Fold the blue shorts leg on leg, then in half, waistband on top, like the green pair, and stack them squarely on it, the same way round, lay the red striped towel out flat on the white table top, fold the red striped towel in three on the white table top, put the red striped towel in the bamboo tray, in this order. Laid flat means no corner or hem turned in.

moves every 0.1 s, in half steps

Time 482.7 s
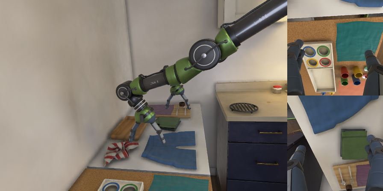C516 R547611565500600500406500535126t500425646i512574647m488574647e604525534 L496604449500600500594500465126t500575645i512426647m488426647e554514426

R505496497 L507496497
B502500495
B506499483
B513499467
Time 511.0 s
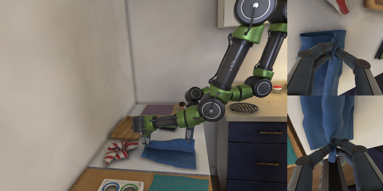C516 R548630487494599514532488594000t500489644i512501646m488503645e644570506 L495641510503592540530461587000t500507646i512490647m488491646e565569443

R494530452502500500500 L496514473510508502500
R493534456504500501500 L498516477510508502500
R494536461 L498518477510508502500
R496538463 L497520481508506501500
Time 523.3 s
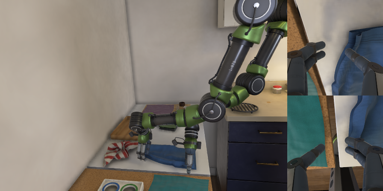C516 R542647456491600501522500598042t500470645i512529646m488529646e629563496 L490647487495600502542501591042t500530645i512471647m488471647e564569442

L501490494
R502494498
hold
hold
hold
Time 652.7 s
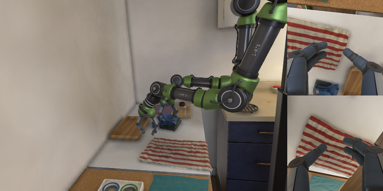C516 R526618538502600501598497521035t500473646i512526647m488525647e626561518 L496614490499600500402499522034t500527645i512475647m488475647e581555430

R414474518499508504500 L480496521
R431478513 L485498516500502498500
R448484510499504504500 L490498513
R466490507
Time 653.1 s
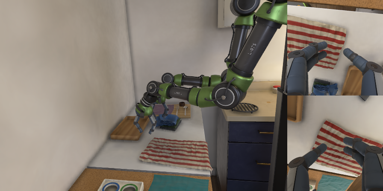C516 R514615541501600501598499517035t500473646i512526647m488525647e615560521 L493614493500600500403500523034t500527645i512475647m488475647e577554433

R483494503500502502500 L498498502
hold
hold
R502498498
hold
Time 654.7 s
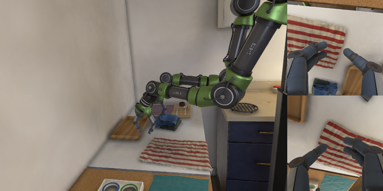C516 R512614541500600500599500517035t500473646i512526647m488525647e613560521 L493614493500600500403500523034t500527645i512475647m488475647e576553433

R502510498e496512501 L502512498e498512502
R502526498e496528501 L502526498e498526502
R502544498e496544501 L502542498e498542502
R500558498e496552501 L502558498e498552502
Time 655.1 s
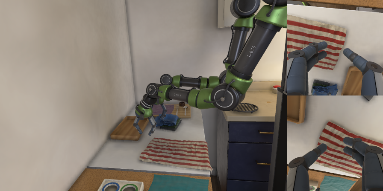C516 R512618541500600500599500517035t500473646i512526647m488525647e613563521 L493617493500600500403500523034t500527645i512475647m488475647e576556433

R500566498e496556501 L502566498e498556502
R500564498e496558501 L500564498e498556502
R502560498e498558502 L500560498e498556502
R502556498e498558502 L502556498e498556502
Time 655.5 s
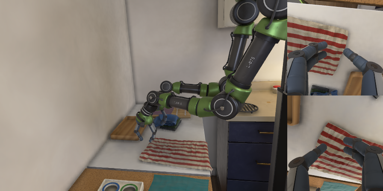C516 R512628541500600500599500517035t500473646i512526647m488525647e613572521 L493627493500600500403500523034t500527645i512475647m488475647e576565433

R502554498e498558502 L502556498e498556502
R502556498e498558502 L502558498e498556502
R502556498e498558502 L502556498e498556502
R502556498e498558502 L502554498e498556502
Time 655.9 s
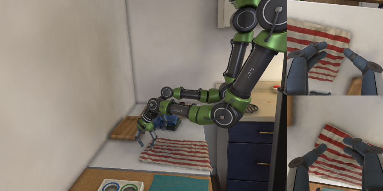C516 R512637541500600500599500517035t500473646i512526647m488525647e613580521 L493636493500600500403500523034t500527645i512475647m488475647e576574433

R502556498e498558502 L502554498e498556502
R502554498e498558502 L502554498e498556502
R502548498e496558501 L502548498e498556502
R502534498e496550501 L500534498e498548502
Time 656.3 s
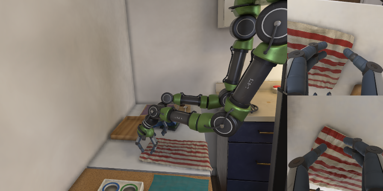C516 R512645541500600500599500517035t500473646i512526647m488525647e613589521 L493645493500600500403500523034t500527645i512475647m488475647e576583433

hold
hold
L502502498
hold
hold
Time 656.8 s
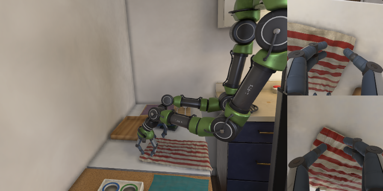C516 R512648541500600500599500517035t500473646i512526647m488525647e613593521 L493647493500600500403500523034t500527645i512475647m488475647e577587433

R500504500 L502504498
R500506500 L502508498
R500510500 L502512498
R500514498 L500516498
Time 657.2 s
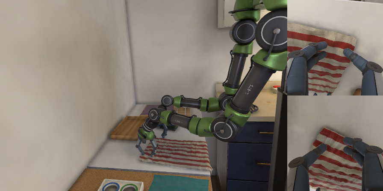C516 R512648541500600500599500517035t500473646i512526647m488525647e613593521 L493648493500600500403500523034t500527645i512475647m488475647e577587433

R500518498 L500518498500502500500
R500518498 L500520498
R500520498 L502520498
R500518498 L502520498
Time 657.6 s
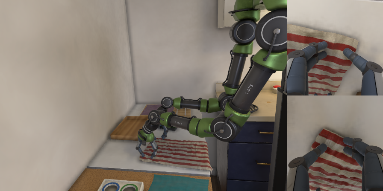C516 R512651541500600501599500517035t500473646i512526647m488525647e613593521 L493651493500600500403500524034t500527645i512475647m488475647e576587433

R500516498 L502518498
R500512498 L502514498
R500508498
hold
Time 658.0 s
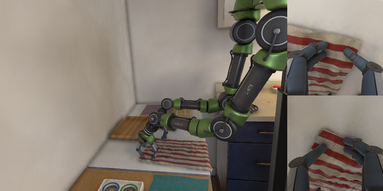C516 R512653541500600500599500517034t500474646i512526647m488525647e612593521 L493653493500600500403500524034t500527645i512475647m488475647e576587434

Ri500499500
Rt500500499 Li500499500
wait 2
R500504498 L500504498t500499501
R498504500 L498504498
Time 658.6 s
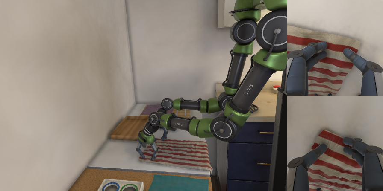C516 R512654541500600501599500517034t500474645i512525647m488525646e612593521 L493653493500600500403500524034t500526645i512475646m488475646e576587434

R494504499t500500501 L496504497500498500500
R490504500498498502500 L495504495
R484504499498496502500 L493504495498496500500t500501500
R482504499 L489504494498496500500t500502500
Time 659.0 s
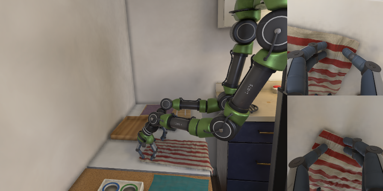C516 R510653541500600500598500517033t500475645i512525647m488525646e611593522 L492653493500600500403500523032t500524645i512475646m488475646e575586434

R478504498500496500500t500498500 L487504494500494500500t500503501i500500501
R476504498500494500500 L485504492500494498500
R476504498500494500500 L483504491500494498500
R474504498500494500500 L484506489500494500500t500502500
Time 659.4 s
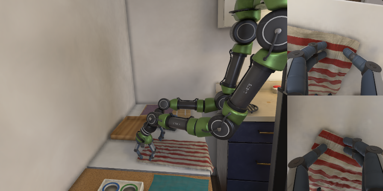C516 R507653541500600500598500520034t500474645i512525647m488525646e607592523 L490653492500600500402500520034t500526646i512474647m488475646e573585435

R474504496500494500500 L482506489500494500500i500501500
R473504494500494500500 L482506487500494500500t500502500
R473504494500494500500 L482506487500494500500
R473504494500494500500 L482506485500494500500
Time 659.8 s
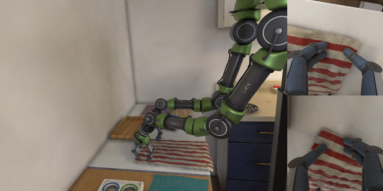C516 R502654541500600500597500523034t500474645i512525647m488525646e603591524 L487653491500600500401500517035t500526645i512475647m488475646e571585435

R473504492 L482506485
R473504492500494500500t500499501 L482506485500494500500
R473504492 L482506485
R471504491500494500500 L482504485500494500500
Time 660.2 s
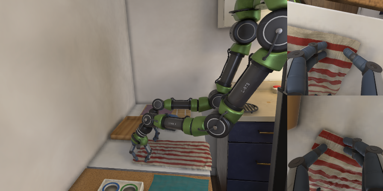C516 R498653540500600500597500526034t500474645i512525647m488525647e598590524 L484653489500600500401500514035t500526645i512475647m488475646e570584436

R471504491500494500500 L480504485500494500500i500501500
R471504489500494500500 L480506485500494500500
R471504489500494500500t500497501 L480506485500494500500
R471504489500494500500 L483504483500494500500
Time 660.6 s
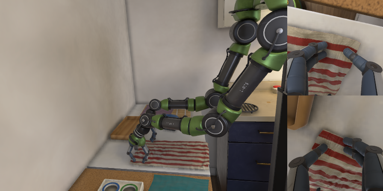C516 R493653539500600500596500528033t500475646i512525647m488525647e594588525 L481653487500600500401500511035t500526645i512475646m488475646e568583436

R473504490 L483504483
R475504490500496500500t500497500 L483504483500494500500
R477504490500496500500m500499501 L484504485
R481504493500496500500 L488504488m500501500
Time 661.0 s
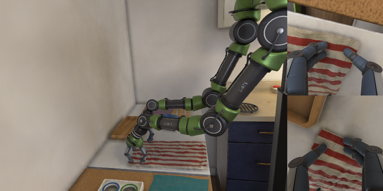C516 R489653537500600500595500530034t500474646i512525647m488525647e590586525 L478653486500600500400500509034t500526645i512475646m488475646e566582436

R485504493500496500500 L489504490500498500500
R489504494m500499500 L493504491t500501500
L497504493500498498500
Rt500501500 L499504494i500500501
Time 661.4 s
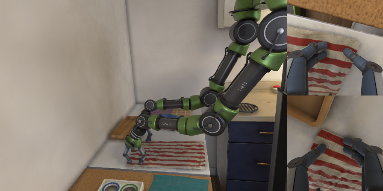C516 R487653537500600500595500532035t500472646i512525647m488525647e587585525 L476653485500600500400500508034t500527645i512475646m488475646e565581436

R500504498 Lt500500501m500500501
hold
Ri500500499
Rm500501500 L503506496m500500499
R502502498t500501500i500501500 L503504496
R502496498 L503498496i500500499
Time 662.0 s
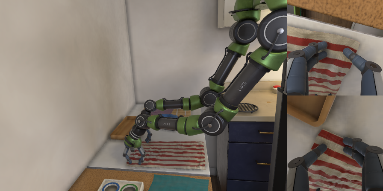C516 R486653536500600500595500532034t500473645i512525646m488525647e587585525 L476653484500600500400500507034t500526646i512475647m488475646e564581436

R502484498i500500501 L503488496
R502470498 L503472496t500501499
R502454498 L503456496t500500499
R502446498 L504444499
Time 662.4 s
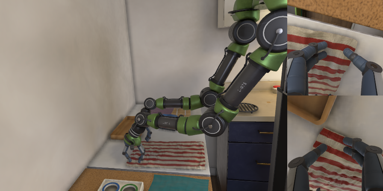C516 R486649536500600500595500532034t500474645i512525647m488525647e588586525 L476649484500600500400500507034t500526645i512475646m488475646e565582436

R502442500500502500500 L502442498500502502500
R498440500500506500500 L498442498500508500500
R492442499500510500500 L492442497500512500500
R486442498500512500500 L485444495500516500500
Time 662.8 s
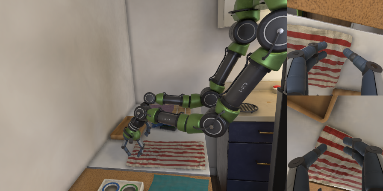C516 R486640536500600500596500529034t500474645i512525647m488525647e588586525 L475641484500600500401500511034t500526645i512475646m488475646e566582435

R482446497500512500500 L481446493500518500500
R484452497500510500500 L481452495500516500500
R486462498500508500500 L483462495500512500500
R490474498500506500500 L488474496
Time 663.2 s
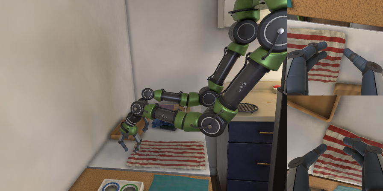C516 R483633536500600500597500524034t500474645i512525647m488525647e586585525 L472634483500600500402500519034t500526645i512475646m488475646e564581435

hold
L500494498500502500500
hold
hold
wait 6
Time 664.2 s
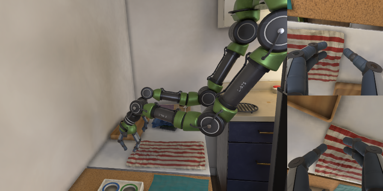C516 R482633536500600500597500523034t500474645i512525647m488525647e585584525 L472633483500600500402500520034t500526645i512475646m488475646e563581435

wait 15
R500504500t500504500i500495500m500496500 L498506500t500496500i500503500m500503500
R498512502t500504499i500496499m500497499 L496512499i500504500m500504500
R493524503500502500500t500514496i500489497m500489497 L492524501t500496500i500504500
R489534506t500503499i500497499m500498499 L488534502i500502500
